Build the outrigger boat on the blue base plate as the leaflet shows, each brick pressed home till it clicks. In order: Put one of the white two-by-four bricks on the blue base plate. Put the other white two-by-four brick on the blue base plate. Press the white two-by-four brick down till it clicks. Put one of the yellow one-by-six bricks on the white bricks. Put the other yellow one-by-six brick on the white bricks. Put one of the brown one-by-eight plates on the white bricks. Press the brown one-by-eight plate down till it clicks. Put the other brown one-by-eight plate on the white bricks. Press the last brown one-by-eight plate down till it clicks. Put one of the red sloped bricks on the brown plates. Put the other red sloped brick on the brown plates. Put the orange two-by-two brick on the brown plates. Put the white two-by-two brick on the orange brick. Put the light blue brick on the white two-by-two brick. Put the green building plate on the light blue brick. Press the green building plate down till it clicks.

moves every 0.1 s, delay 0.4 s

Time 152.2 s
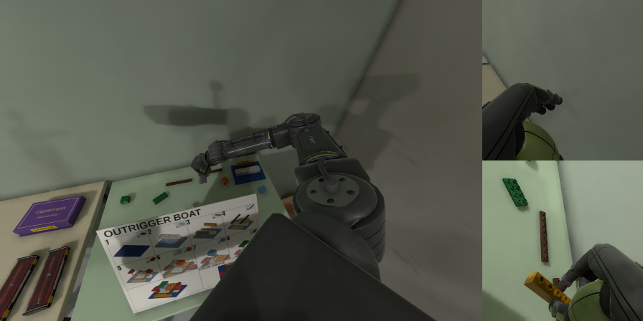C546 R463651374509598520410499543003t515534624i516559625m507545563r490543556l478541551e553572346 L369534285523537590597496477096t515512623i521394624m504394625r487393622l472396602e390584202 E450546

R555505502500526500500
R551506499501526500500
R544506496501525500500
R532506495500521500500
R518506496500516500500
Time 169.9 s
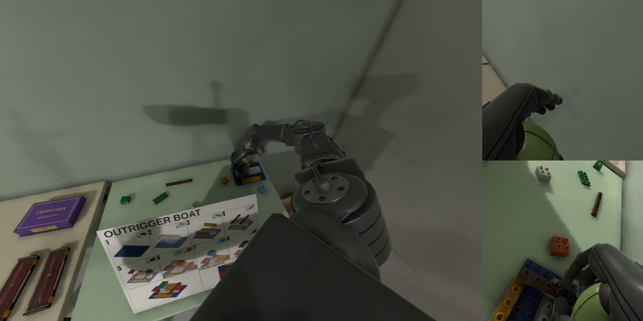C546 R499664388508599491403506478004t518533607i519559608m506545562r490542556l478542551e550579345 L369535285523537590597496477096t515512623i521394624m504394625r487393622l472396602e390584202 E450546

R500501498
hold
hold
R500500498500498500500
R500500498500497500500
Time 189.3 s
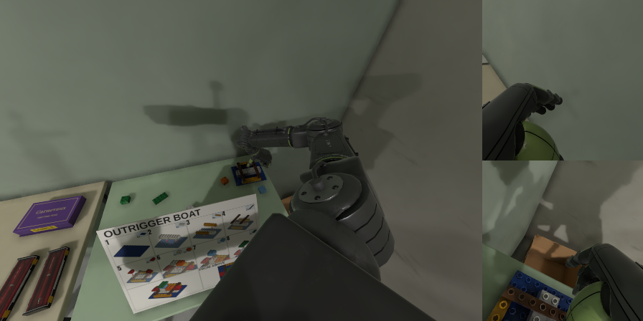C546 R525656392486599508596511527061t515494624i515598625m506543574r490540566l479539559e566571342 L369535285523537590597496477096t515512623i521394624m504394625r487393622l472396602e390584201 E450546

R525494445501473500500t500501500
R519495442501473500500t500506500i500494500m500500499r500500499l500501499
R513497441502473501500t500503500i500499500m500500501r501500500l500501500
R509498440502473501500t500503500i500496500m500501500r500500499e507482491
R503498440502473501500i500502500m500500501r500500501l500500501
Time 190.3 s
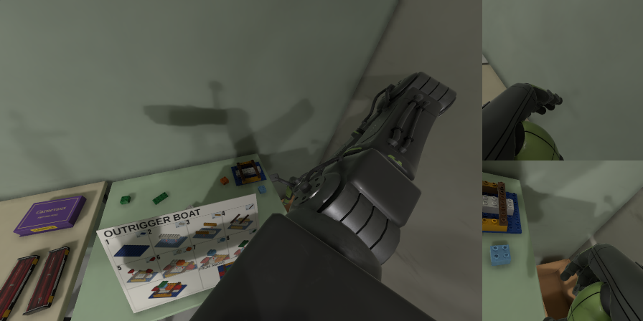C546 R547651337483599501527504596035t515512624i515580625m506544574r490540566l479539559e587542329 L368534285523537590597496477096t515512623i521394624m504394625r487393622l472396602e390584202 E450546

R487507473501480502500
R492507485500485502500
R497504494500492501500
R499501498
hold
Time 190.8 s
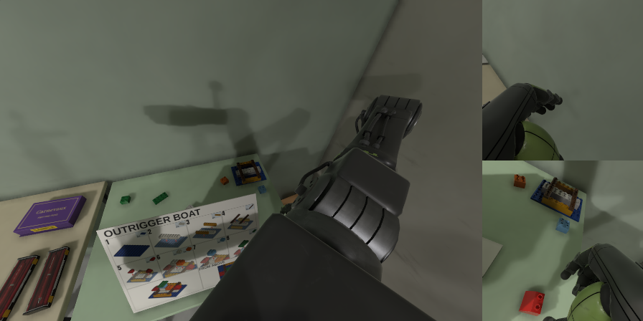C546 R539654311482598496479500598035t515512624i515582625m506543574r490540566l479539560e584556332 L368534285523537590597496477096t515512623i521394624m504394625r487393622l472396602e390584202 E450546

hold
hold
hold
hold
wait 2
R499511505t500505500i500495500
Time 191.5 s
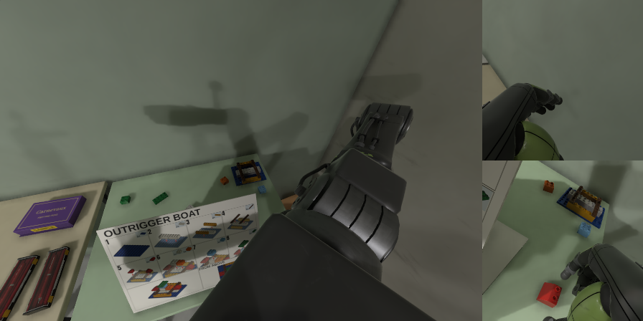C546 R538656309481598494469500595035t515512624i515582625m506543574r490540566l479539560e584557332 L368534285523537590597496477096t515512623i521394624m504394625r487393622l472396602e390584202 E450546

R499522511501500500500
R499524509i500495500
R500520504501500499500t500504500i500495500
R500513501t500504500i500495500
R500506499t500504500i500495500
Rt500504500i500495500
Rt500504500i500495500
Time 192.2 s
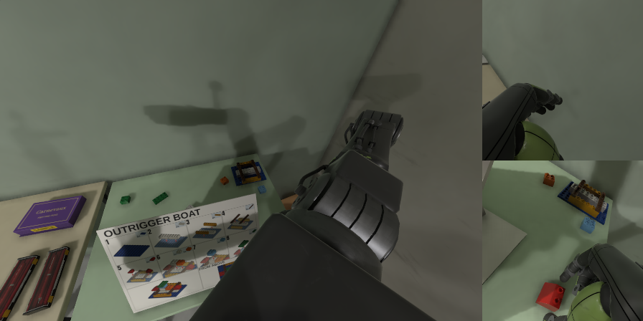C546 R537667313481598495469499595026t515518625i515575625m506543574r490540567l479539560e582564333 L368534285523537590597496477096t515512623i521394624m504394625r487393622l472396602e390584202 E450546

Rt500504500i500495500
Rt499505500i499495500
Rt499502500i499498500
Rt500506499i501495499m500500499r500500499l500500499
Rt501511497i502489497m500500497r500500497l500500497
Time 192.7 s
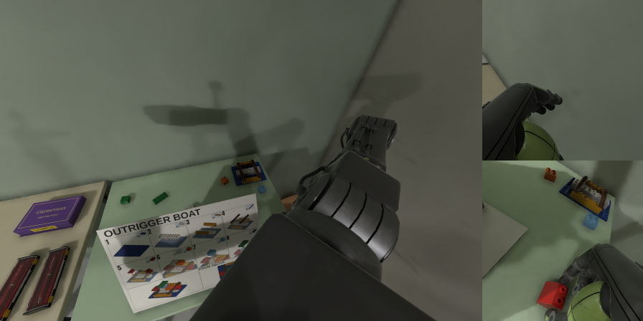C546 R537668313482598495469499595018t516523625i515568625m506543574r490540567l479539560e582566333 L368534285523537590597496477096t515512623i521394624m504394625r487393622l472396602e390584202 E450546

Rt502516495i503484495l501500497
R500495499t501515496m500500497r500500497
R500490499t501516496i502484495m500500497r500500497l501501498
R500483499m500500497r500500497l500500498
R500479499m500500497r500500497l500500498
R500485499m500500497r500500497l500500498
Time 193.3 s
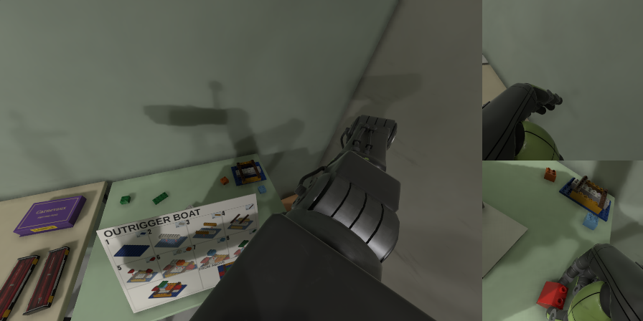C546 R537668313482598495470499595015t515525624i516566625m507543572r490540564l479539557e582565333 L368534285523537590597496477096t515512623i521394624m504394625r487393622l472396602e390584202 E450546

hold
Rm500500497r500501497l500501498
hold
hold
Rt502517496m500501498r499501499l500501498
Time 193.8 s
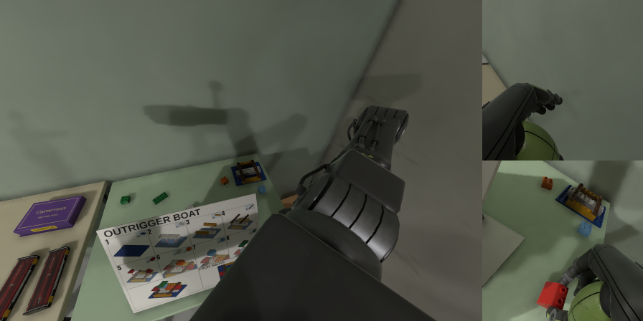C546 R537660313482598495469499595015t515525624i515566625m507543567r490540560l479540554e584558333 L368534285523537590597496477096t515512623i521394624m504394625r487393622l472396602e390584202 E450546

R500499499500501500500
R501499498
Rm500501499r500501499
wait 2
R502494509
R503488520
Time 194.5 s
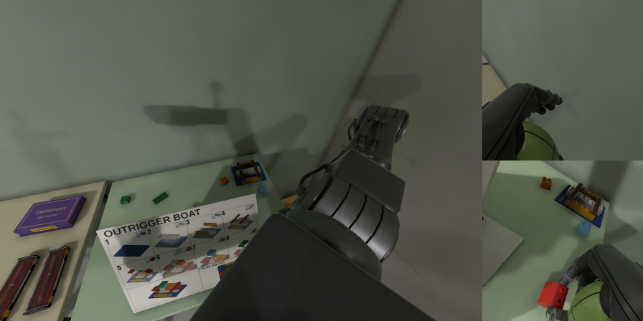C546 R538660313482598495470499595015t515525624i515566625m507544563r490542557l478542551e584559333 L368534285523537590597496477096t515512623i521394624m504394625r487393622l472396602e390584202 E450546

R503487533499500501500
R502488543499501501500
R499489548
R495491548
R491492548500500500500
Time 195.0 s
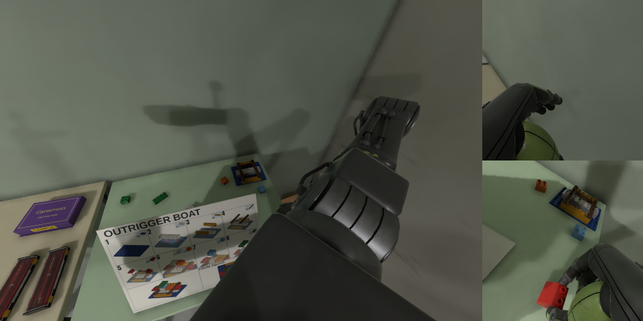C546 R538657321481598494470500595016t515525624i515566625m507545563r490542556l478542551e585549331 L368534285523537590597496477096t515512623i521394624m504394625r487393622l472396602e390584202 E450546

R488493547500501500500
R483494546
R479495544500501501500
R476496541
R473497539500500500500
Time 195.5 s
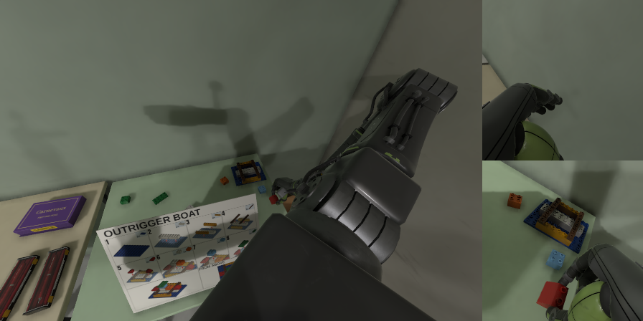C546 R534652351480598494471501596016t515525624i515566625m507545563r490542556l478542551e587539328 L368534285523537590597496477096t515512623i521394624m504394625r487393622l472396602e390584202 E450546

R469498537
R466499535500501500500
R463500531
R461501528500501500500
R461502524
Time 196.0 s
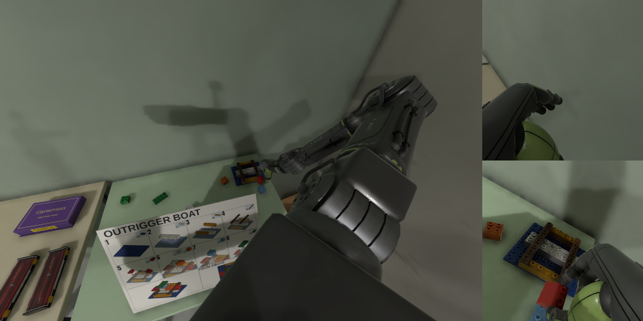C546 R520651371479598493472501596016t515525624i515566625m507545563r490542556l478542551e583546332 L368534285523537590597496477096t515512623i521394624m504394625r487393622l472396602e390584202 E450546

R465504518500500500500
R473506511500500500500
R482506506
R491504502
hold
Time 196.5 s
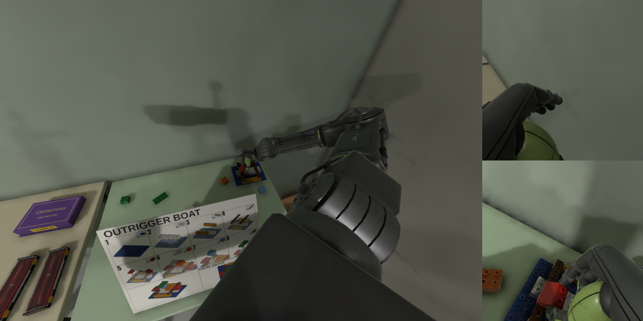C546 R500652386478597492473502596016t515525624i515566625m507545563r490542556l478542551e576566337 L368534285523537590597496477096t515512623i521394624m504394625r487393622l472396602e390584202 E450546

hold
hold
R501503497501501501500
R501508496
R500509496
R501507498501500500500
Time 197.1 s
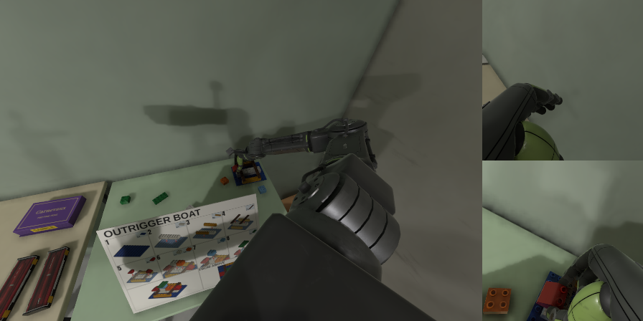C546 R495655388478597492473502596016t515525624i515566625m507545563r490542556l478542551e573572338 L369534285523537590597496477096t515512623i521394624m504394625r487393622l472396602e390584202 E450546

R501504499
R501501499
R501500499
R502501499
hold
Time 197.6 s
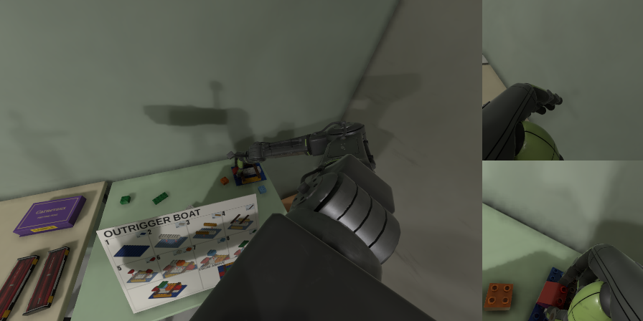C546 R496659387478597493474501597016t515525624i515566625m507545563r490542556l478542551e573574337 L369534285523537590597496477096t515512623i521394624m504394625r487393622l472396602e390584202 E450546

hold
hold
R501502499t502522494i503479493r500501500
R500504499t502523493i503478493
R500505498
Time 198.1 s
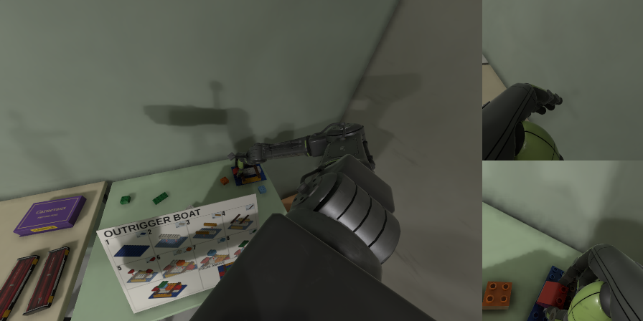C546 R496660387477597494474500597016t516525624i515566625m507545563r490542556l478542551e573574337 L369534285523537590597496477096t515512623i521394624m504394625r487393622l472396602e390584202 E450546

R500506498
R501506498
R501508498
hold
R501507497
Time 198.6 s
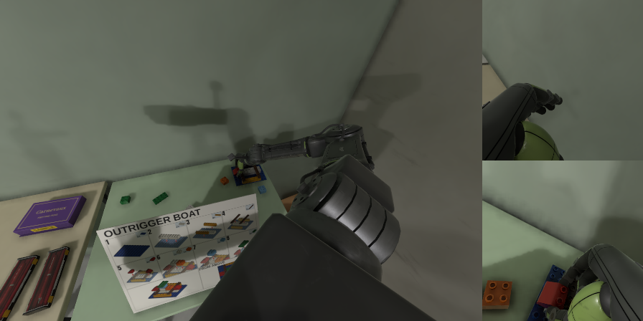C546 R496661388477597494474500597015t516525624i515565625m507545562r490543556l478542551e572576337 L368534285523537590597496477096t515512623i521394624m504394625r487393622l472396602e390584202 E450546

hold
hold
hold
R502505496t501518495i503484495
R502503496t500506499i501494499
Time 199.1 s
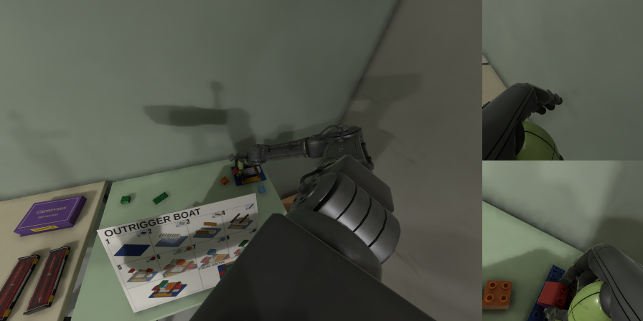C546 R496661388477597494474500597015t516525624i515565625m507545562r490543556l478542551e572576338 L368534285523537590597496477096t515512623i521394624m504394625r487393622l472396602e390584203 E450546

R502502496t500498500i500501500
R502500495t500496500i500502500
R502496496t500494500i500504500
R501490497t500485500i500515500m500499505r500498503l500499504
R500486498t500489500m500498507r500497504l500499503
R500483499500499500500t500493500i500509500m500499508r500498506l501498506
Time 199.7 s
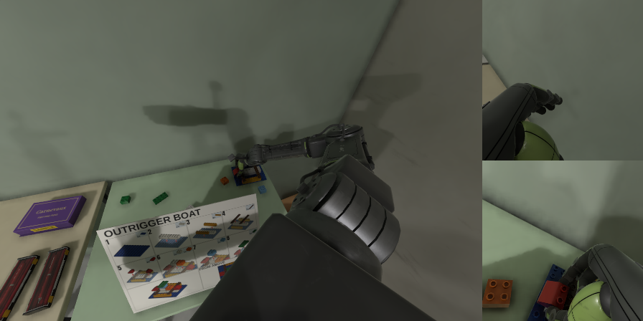C546 R496661386478597493474501597018t516523624i515568625m507545562r490543556l478542551e573575337 L368535285523537590597496477096t515512623i521394624m504394625r487393622l472396602e390584202 E450546

R497485498500491498500m500500506l500500503
R492489494501482496500m500500505l500500503
R485491490503475495500t500501500r500500502l500500502
R478491485504471495500r500500502
R473492481504469495500r500500502
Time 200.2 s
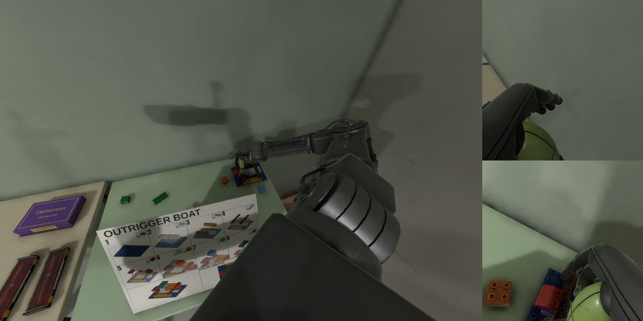C546 R496655386479597492469501595037t515511624i515582625m507544571r490540562l478540556e574571337 L369534285523537590597496477096t515512623i521394624m504394625r487393622l472396602e390584202 E450546

R470493479505469495500r500500502l500500501
R467494478505469495500e482507508
R467495477506469496500
R465495476506469497500
R465497474506469498500l501499501
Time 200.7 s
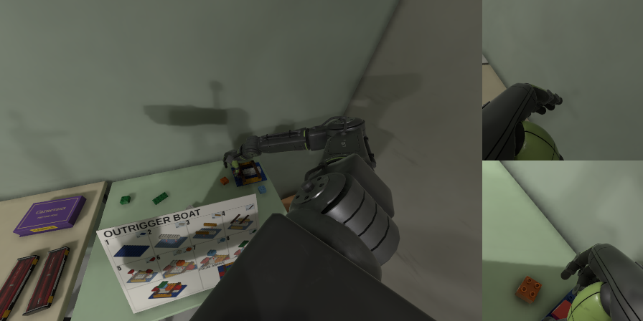C546 R484651378493599492425500566036t515512624i515582625m507543574r490540565l478540558e570572339 L369534285523537590597496477096t515512623i521394624m504394625r487393622l472396602e390584202 E450546

R465497475507470499500
R465497475507470500500
R465498474507470500500
R465498474507470501500
R466499475507470502500
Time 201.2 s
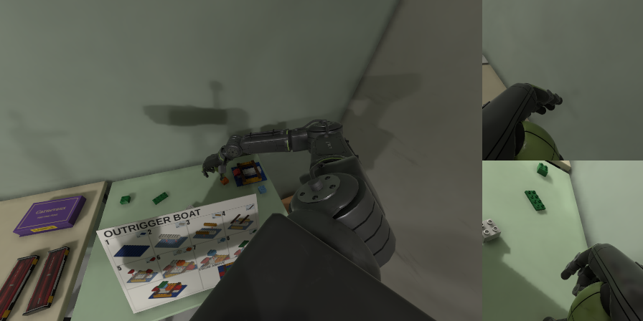C546 R465650366500600502401500515036t515512624i515582625m507543574r490540566l479539560e558578343 L369534285523537590597496477096t515512623i521394624m504394625r487393622l472396602e390584202 E450546

R466500475507469502500
R466500476506469503500
R468501476506470504500
R469501477505470505500
R470502478505469505500
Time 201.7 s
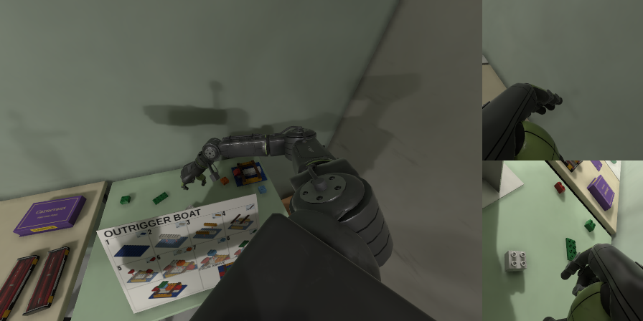C546 R446650352493599514409500459036t515512624i515582625m507543574r490540566l479539560e542585344 L369534285523537590597496477096t515512623i521394624m504394625r487393622l472396602e390584202 E450546

R472503481504469506500
R475504483503470506500
R480505486503472506500
R486505490502475506500e468500491
R492505494501480505500
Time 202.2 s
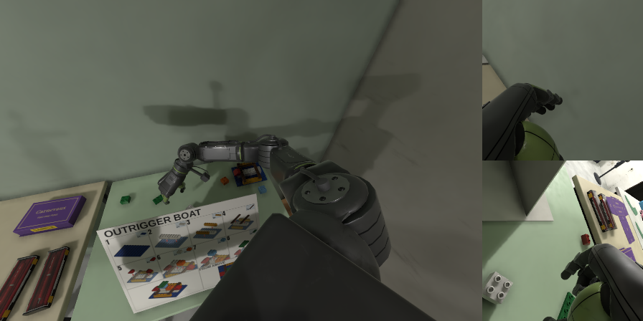C546 R428652341476596514446499416036t515512624i515582625m507543574r490540566l479539560e522591341 L369534285523537590597496477096t515512623i521394624m504394625r487393622l472396602e390584202 E450546

R497503498501486503500
R500501499501493501500
hold
hold
hold
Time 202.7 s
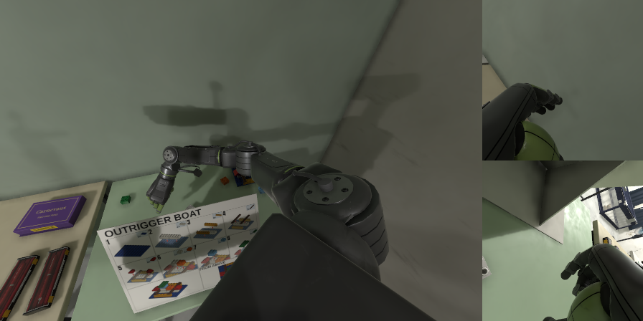C546 R421655335463593504485498401036t515512624i515582625m507543574r490540566l479539560e507592337 L369534285523537590597496477096t515512623i521394624m504394625r487393622l472396602e391584202 E450546

hold
R502499500
hold
hold
R501499500
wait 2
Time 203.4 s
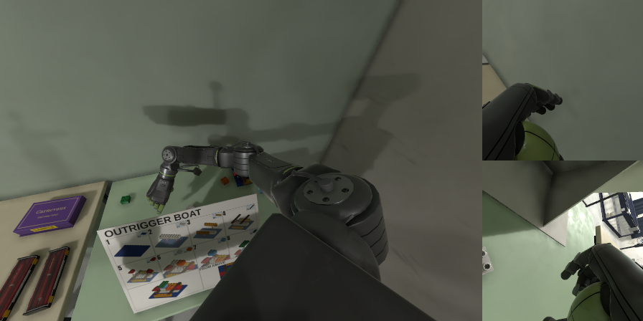C546 R421655336463593504486499401036t515512624i515582625m507543574r490540566l479539560e507592336 L369534285523537590597496477096t515512623i521394624m504394625r487393622l472396602e391584202 E450546

B502503503
B509513512
B517527525
B524538535
B527543539
B527542538
B522536532
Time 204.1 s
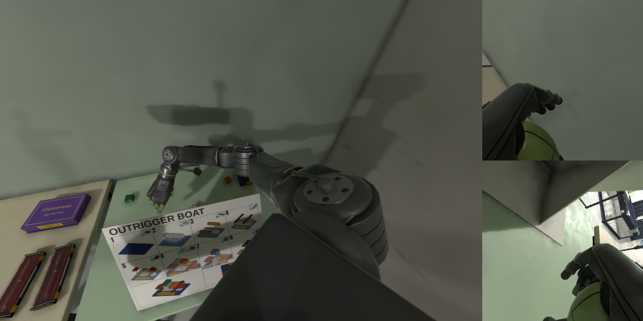C546 R419655335462592504486498401036t515512624i515582625m507543574r490540566l479539560e507592336 L368534285523538590597496477096t515512623i521394624m504394625r487393622l472396602e389584203 E450546

R508497501500500501500 B515524522
R508497501
hold
hold
hold
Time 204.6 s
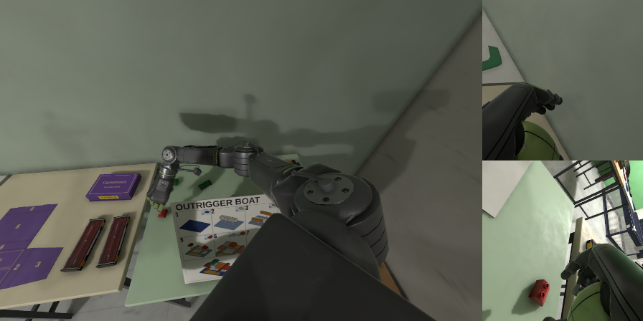C546 R423655336463593504487499401036t515512624i515582625m507543574r490540566l479539560e511592338 L370535285524537590597495477096t515512623i521394624m504394625r487393622l472396602e394584203 E450546

hold
hold
R499499498
hold
hold
